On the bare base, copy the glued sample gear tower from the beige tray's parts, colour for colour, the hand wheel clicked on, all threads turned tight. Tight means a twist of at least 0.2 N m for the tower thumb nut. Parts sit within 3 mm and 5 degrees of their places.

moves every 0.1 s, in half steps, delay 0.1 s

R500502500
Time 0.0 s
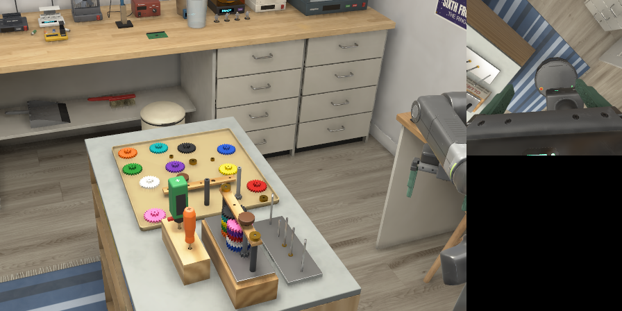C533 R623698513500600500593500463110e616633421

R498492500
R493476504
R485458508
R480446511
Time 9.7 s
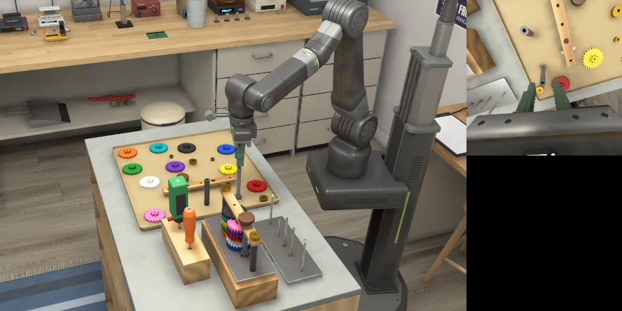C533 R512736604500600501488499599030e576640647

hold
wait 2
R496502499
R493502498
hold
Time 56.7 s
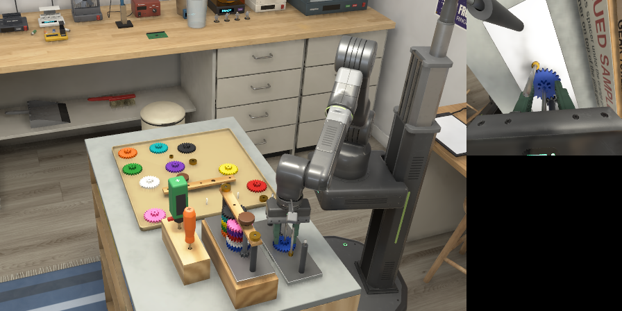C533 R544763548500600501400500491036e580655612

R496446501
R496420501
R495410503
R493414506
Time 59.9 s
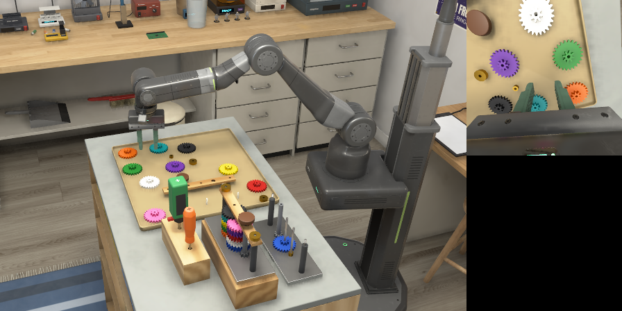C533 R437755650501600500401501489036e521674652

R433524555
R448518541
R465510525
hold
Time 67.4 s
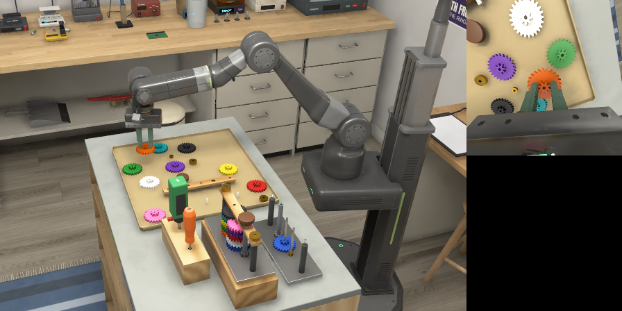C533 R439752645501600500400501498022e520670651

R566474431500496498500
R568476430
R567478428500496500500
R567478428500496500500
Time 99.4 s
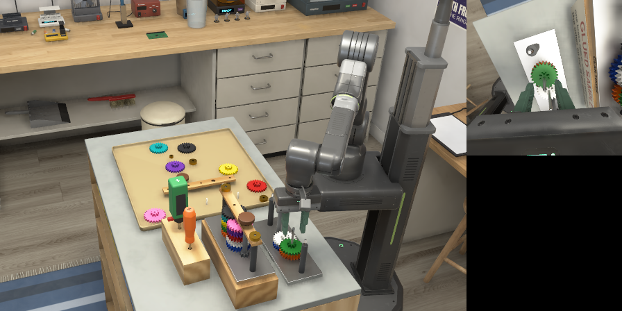C533 R548744540500600500402500482036e582652613

R484454551500496500500
R477472577500494500500
R472486595502492500500
R469498602502492500500
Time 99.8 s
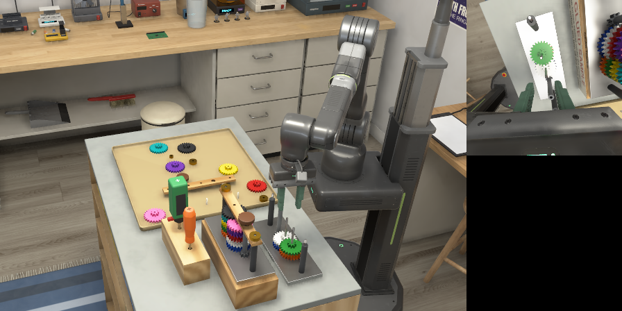C533 R544734553500600499402500478036e582645625

R471506600500494500500
R471512600500494500500
R471520600502492500500
R472524597502492500500
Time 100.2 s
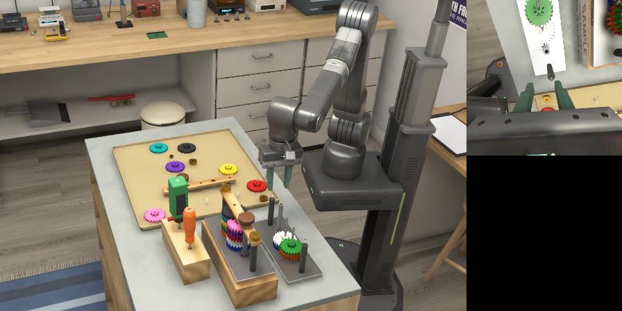C533 R538736576500600499404500473036e583639639

R472528597502492500500
R472534595502494501500
R473540593500494502500
R474546590500492500500
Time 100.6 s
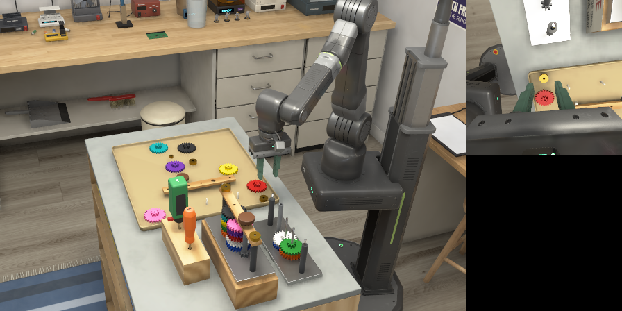C533 R532742597500600500405500468036e583637648

R475554584502492500500
R477560574502494500500
R481558558502494500500
R487548538
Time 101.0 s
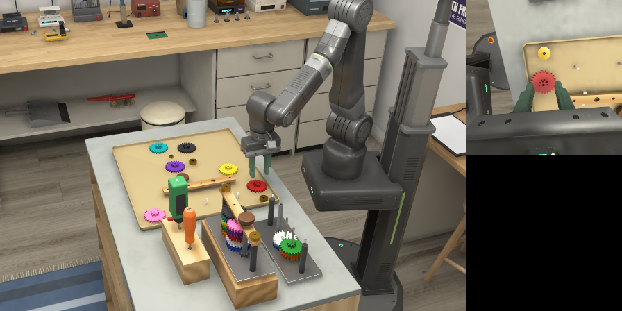C533 R528754615501600500407501463036e580637651

R493530520500498502500
R496512507
hold
R498502499
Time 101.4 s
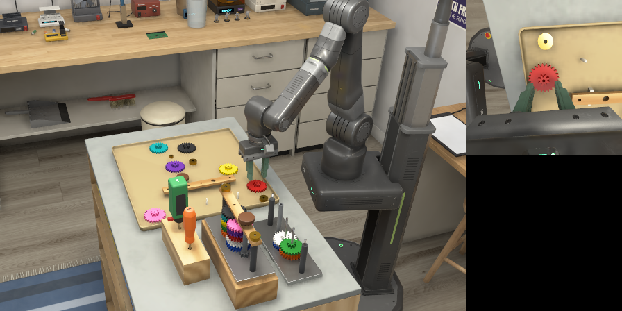C533 R527759619500600500408500461036e577638650

hold
hold
R498516499
R500528498
R500530498
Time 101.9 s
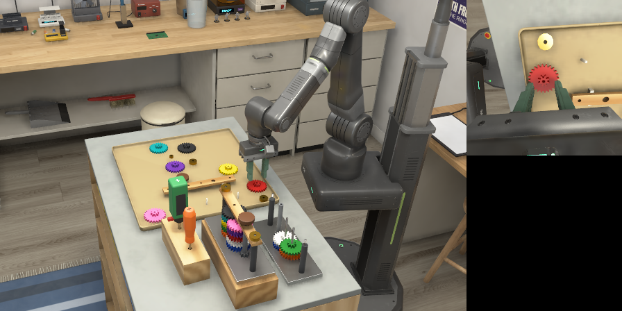C533 R527761618500600500408500461036e576638649

R498524499
R498514500
R498506500
hold
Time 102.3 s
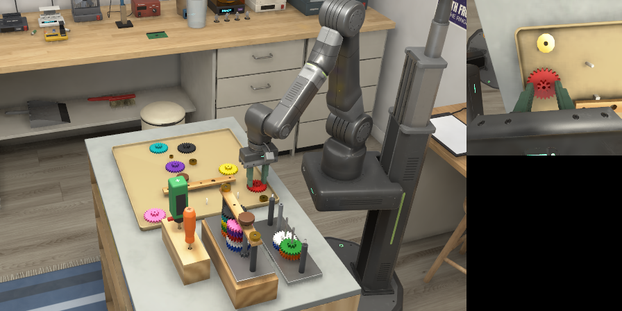C533 R527765618500600500408500461036e574639646

hold
R498502500500500500464
hold
hold
hold
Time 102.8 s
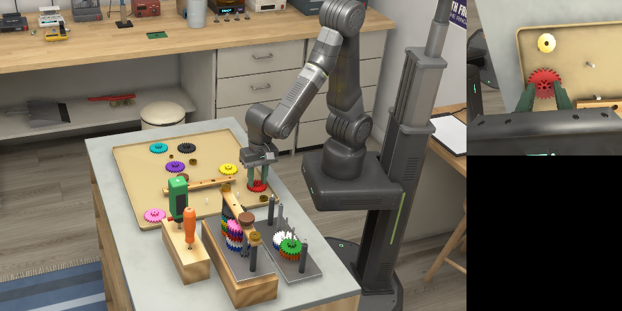C533 R527766618500600500408500461022e574639646

hold
hold
R496490499
R496472499
R500450490500502500500
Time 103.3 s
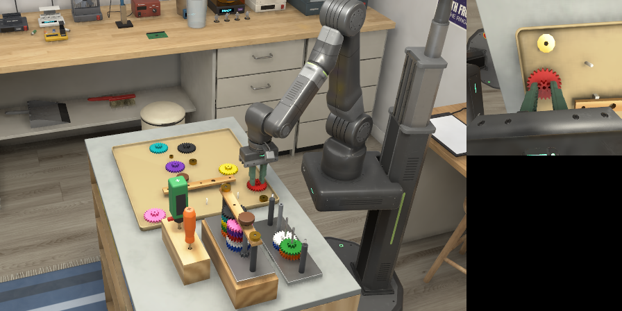C533 R527764618500600500408500461021e574639647

R504430472500506500500
R508422455500508498500
R512426439500508498500
R515436424500506498500
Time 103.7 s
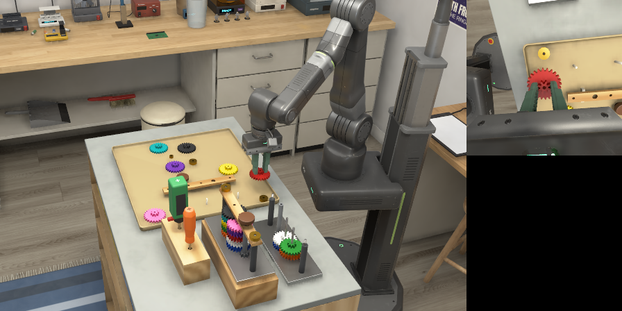C533 R529748611500600500406500466021e582636652

R517444418500506500500
R518454413500508500500
R519462407500508498500
R520472403500508498500
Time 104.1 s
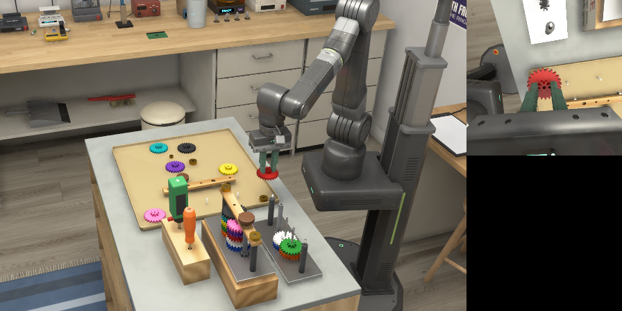C533 R533736592500600500404500471021e585636650

R522480402500508500500
R522486402500506500500
R521494400498506499500
R522502402498508499500
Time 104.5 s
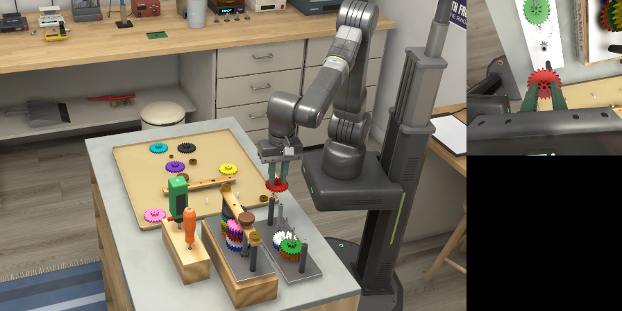C533 R539731571500600501403500476021e583639639

R521508407498508500500
R518510422500506500500
R513510441
R506506466498502499500
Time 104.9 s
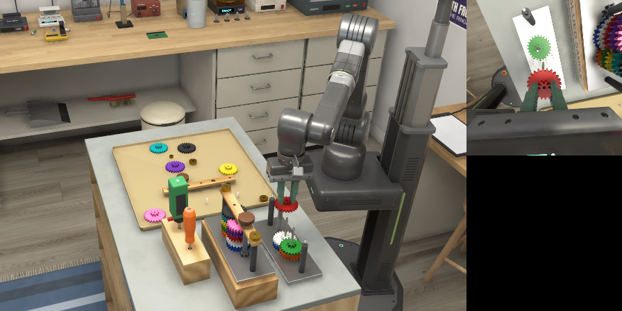C533 R544733552500600501402500481021e582644626

R499504488
hold
hold
R498502500
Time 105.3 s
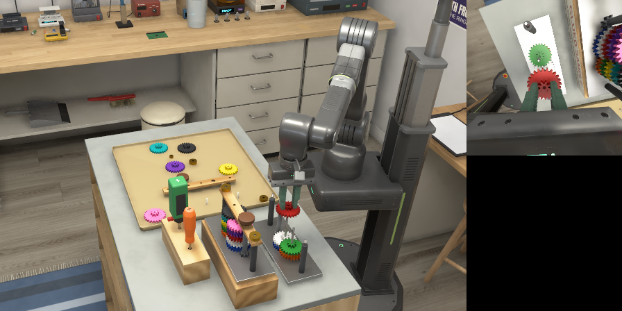C533 R544733549500600500402500482021e582646623

R498510500
R498522500
R498530500
R498528500
R498522500
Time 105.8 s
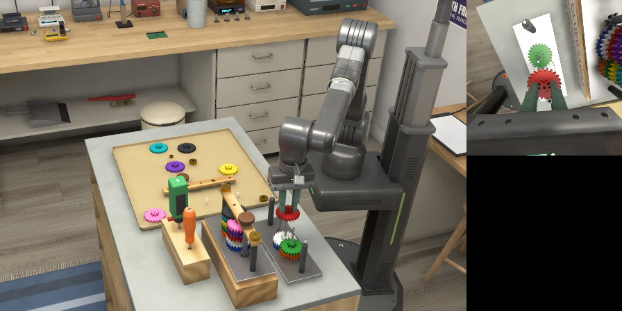C533 R544737549501600500402500482021e581647622

R498518500
R498514500
hold
R498502500
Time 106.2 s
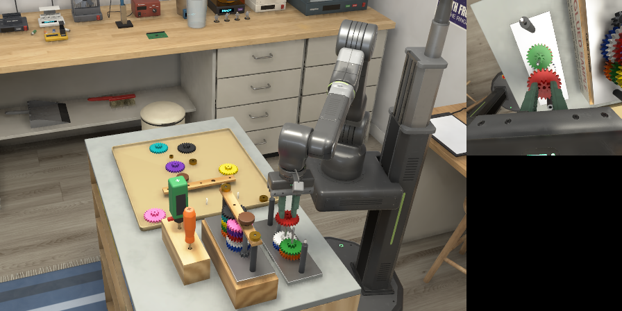C533 R544741549500600500402500482021e581647621

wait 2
R498516500
R498532500
R498544500
R498550500
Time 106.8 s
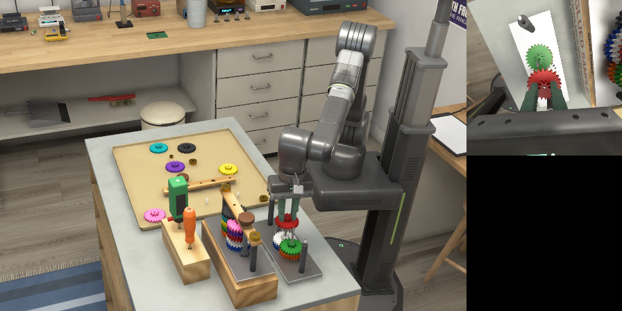C533 R544744549500600500402500482021e581648620

R498542500
R498530500
R498522500
R498520500
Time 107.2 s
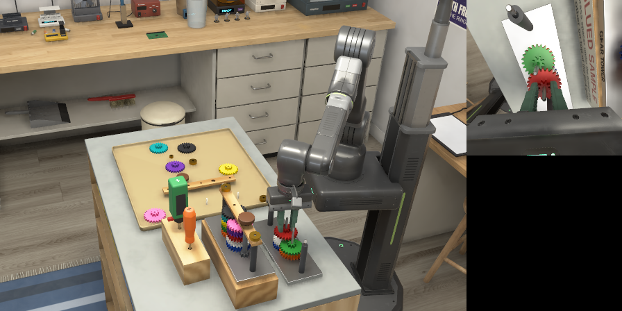C533 R544753549500600500402500482021e580650617

R498512500
hold
hold
R498502500500500500515
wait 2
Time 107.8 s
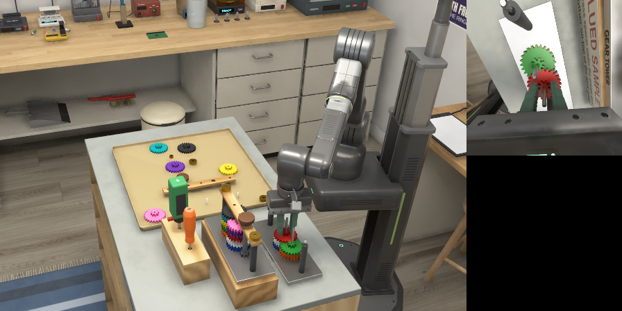C533 R544755549500600500402500482021e579651616

hold
hold
hold
R498492500
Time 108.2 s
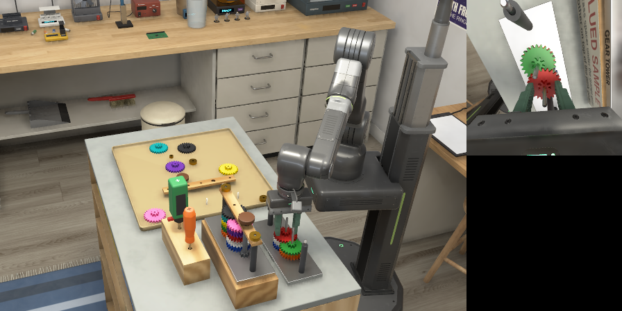C533 R544755549500600500402500482036e579651616

R498472500
R496448501
R496426501
R491424514
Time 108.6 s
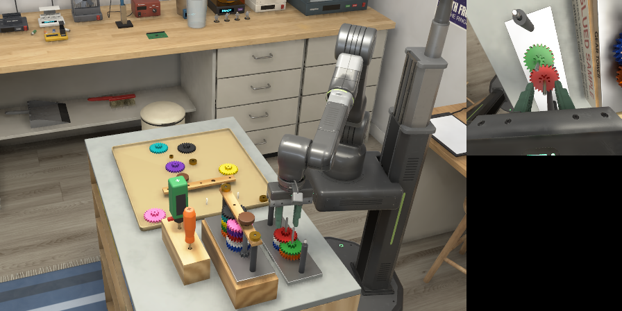C533 R544747549500600500402500482036e580649618

R480440538
R470464563502498500500
R460488582
R456504591500498500500
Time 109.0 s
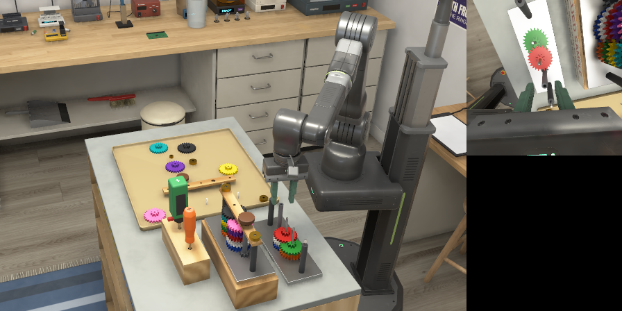C533 R540735559500600500402500481036e581644628

R457514595500498500500
R459522594
R458526592502498500500
R457528593
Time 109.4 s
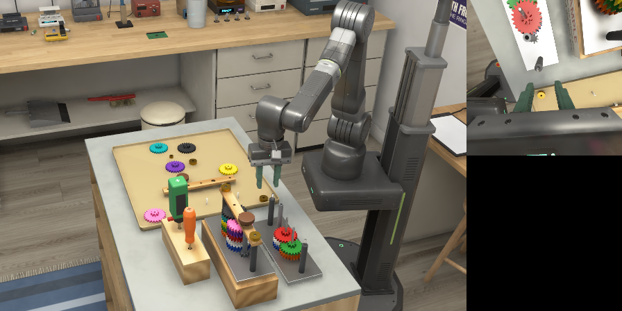C533 R531738580500600500402500480036e580640639

R456530591500498500500
R458532590
R460534590500498502500
R460534590
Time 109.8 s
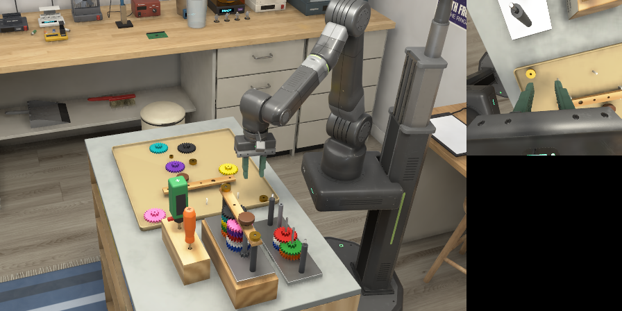C533 R522745600501600499402500479036e578638645

R458534590502498500500
R458536590502496500500
R458538588
R459536586
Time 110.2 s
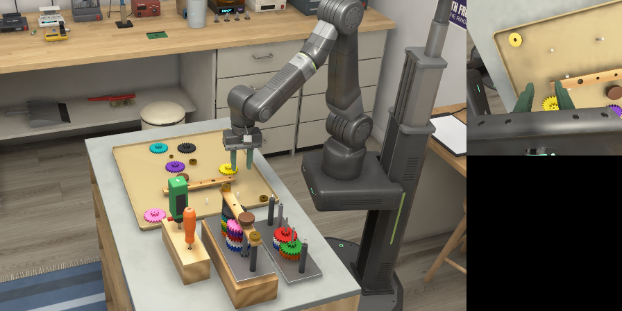C533 R513752620501600500403501476036e573639650

R460534584
R466528572500498502500
R474520554
R483512531
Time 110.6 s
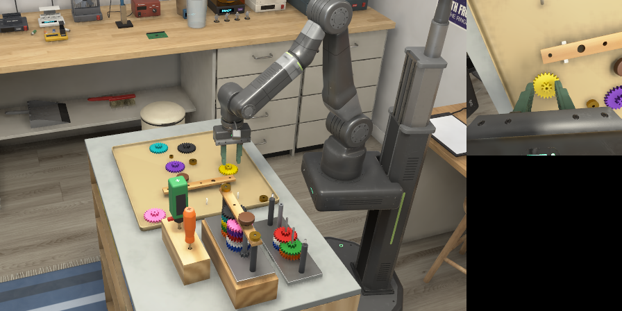C533 R506759637500600499403500475036e566640653

R491506513502500500500
hold
hold
hold
hold
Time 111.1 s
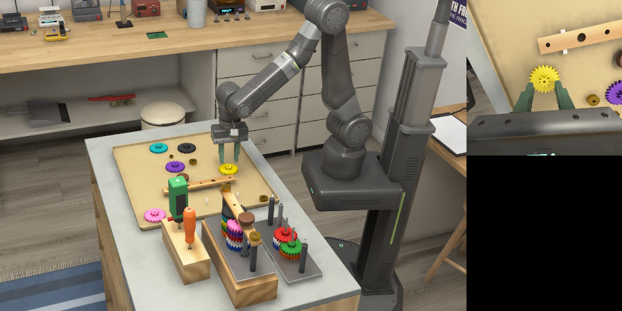C533 R504760640500600500403500475036e564641654

R498516499
R496530499500498500500
R496530499
R498524500
R498514500
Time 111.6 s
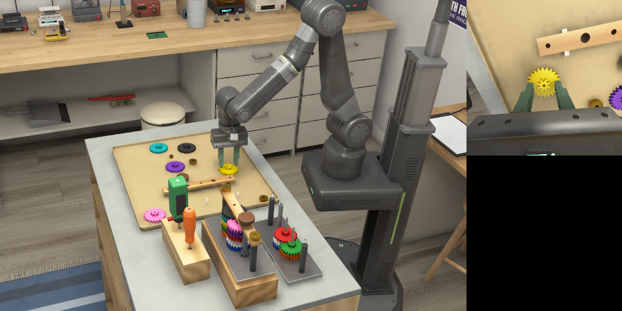C533 R504764640500600500403500475036e561642652

hold
hold
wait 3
R496502499
hold
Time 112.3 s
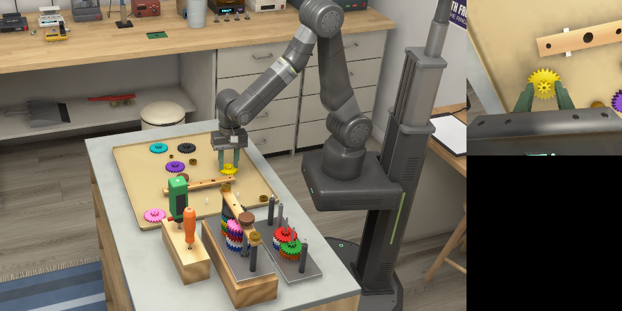C533 R504766640500600500403500474036e560642652

hold
hold
R498502499500500500464
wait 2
R496502501
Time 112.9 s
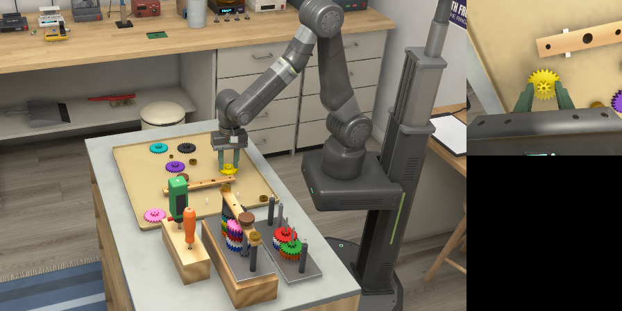C533 R504766640500600500403500474026e560642652

hold
hold
R498492499
R498474499
R505454485
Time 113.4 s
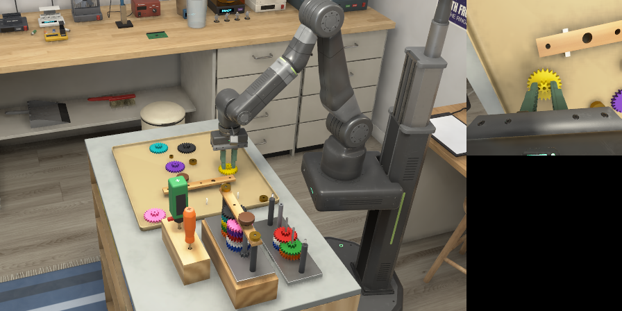C533 R504765640500600500403500475021e561642652

R515442459500502498500
R522440439
R527446426500502500500
R532454418500502500500
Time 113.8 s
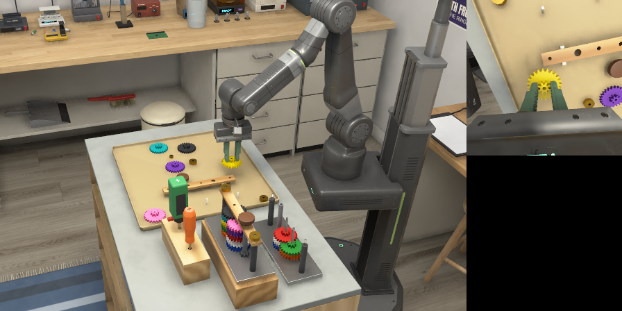C533 R508753632500600500403500475021e570639653

R535460415500502498500
R535464413
R534466412500502498500
R536470409
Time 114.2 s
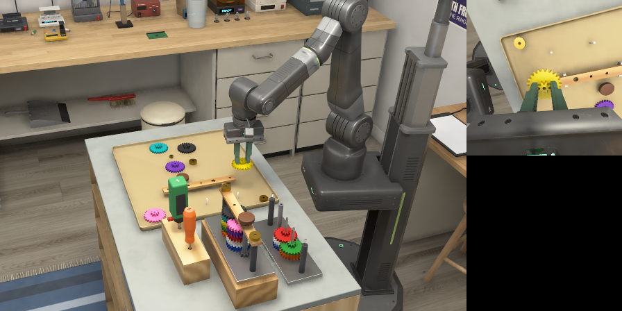C533 R516743613500600501403500477021e577637651

R536474409498502500500
R536476409
R538478409500502498500
R537482407
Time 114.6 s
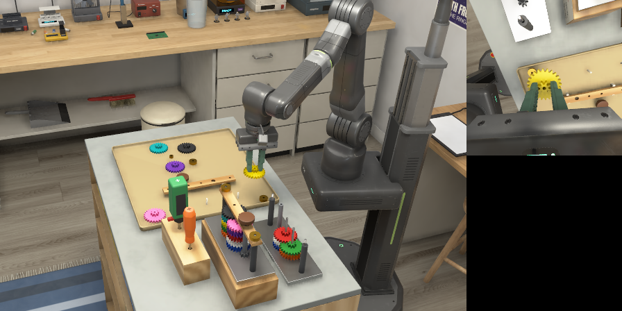C533 R524736593499600500402500478021e580638646

R537486407
R537488407498502499500
R537490407
R537494407500502500500
